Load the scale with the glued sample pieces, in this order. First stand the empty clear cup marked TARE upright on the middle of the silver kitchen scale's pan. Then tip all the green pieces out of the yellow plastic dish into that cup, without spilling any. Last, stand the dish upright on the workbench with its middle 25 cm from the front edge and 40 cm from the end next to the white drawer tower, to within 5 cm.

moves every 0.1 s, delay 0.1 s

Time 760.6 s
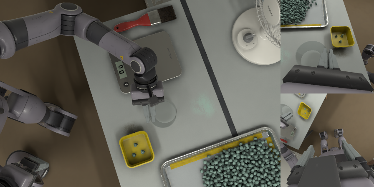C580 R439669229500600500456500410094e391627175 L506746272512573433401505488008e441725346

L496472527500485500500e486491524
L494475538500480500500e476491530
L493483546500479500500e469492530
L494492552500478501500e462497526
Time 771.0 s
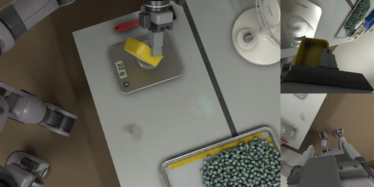C580 R439669229500600500456500410094e391627175 L509715316501562422551432447003e441706362

L507500514485490507500
L507500514485490506500
L506501514485489506500e493516495
L504502514484489505500
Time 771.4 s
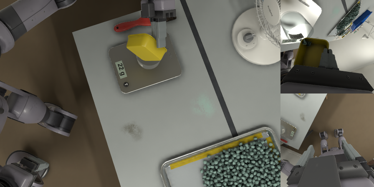C580 R439669229500600500456500410094e391627175 L512715321508546412563429468003e438711361

L503503515484490504500
L502503515485490503500
L501503513486490503500
L500503509489493502500
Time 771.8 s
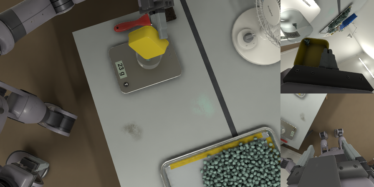C580 R439669229500600500456500410094e391627175 L514716328521524405571429498003e434718359

L501502506492495501500
L501500503
L500500501
hold
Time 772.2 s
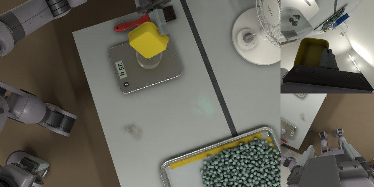C580 R439669229500600500456500410094e391627175 L514717331528512405572431513003e431722358

hold
hold
hold
hold
